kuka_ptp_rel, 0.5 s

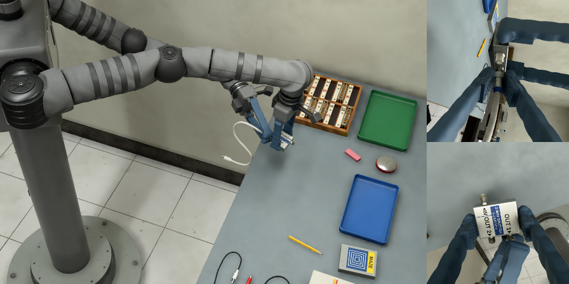R joints 90 -17 103 35 49 102 -3, 718 -219 926, -3 3 -100, -72 -70 0, 54. L joints 50 -2 -45 49 119 -51 -157, 678 -200 921, 23 -95 -20, 1 -20 98, 11. Camera 243 -1366 2241, 15 66 -74, 98 -21 2

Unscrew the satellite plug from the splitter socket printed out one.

R: GRIP(43.7)
L: PTP_REL {A1 -0.52, A2 -0.31, A3 0.85, A4 -0.52, A5 1.21, A6 -0.17, A7 0.95}
L: GRIP(20.6)
